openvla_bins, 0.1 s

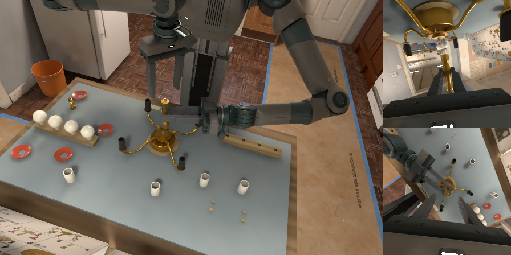R -80 -115 765, -11 67 73, -82 35 -44, 72. L -85 -42 835, -100 -1 -7, 4 73 -68, 24. Base. Camera 757, 10 -67 -73

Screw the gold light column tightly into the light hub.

128 128 128 128 128 128 144 127 127 128 128 128 128 29 128 128 128
